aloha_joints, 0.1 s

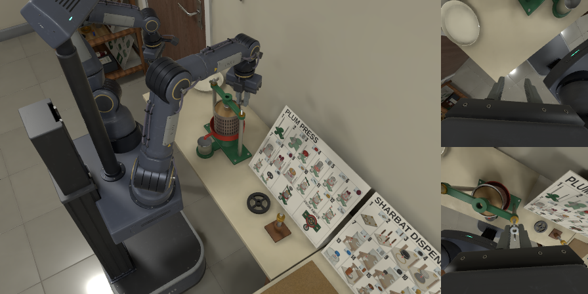R joints -50 27 -37 86 -4 78 -14, 452 -114 316, -1 0 -100, 49 -87 0, 17. L joints -23 -8 -21 122 -25 68 -34, 305 275 252, 0 0 -100, -71 -70 0, 43. Torso joints 512. Base. Camera -111 -887 1236, 33 54 -78, 85 -53 -1
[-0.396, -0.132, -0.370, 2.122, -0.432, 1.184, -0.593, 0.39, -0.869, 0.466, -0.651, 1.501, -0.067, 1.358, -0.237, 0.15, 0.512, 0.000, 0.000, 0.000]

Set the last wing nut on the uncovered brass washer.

[-0.396, -0.132, -0.370, 2.122, -0.431, 1.184, -0.593, 0.39, -0.869, 0.466, -0.650, 1.506, -0.065, 1.350, -0.236, 0.00, 0.512, 0.000, 0.000, 0.000]
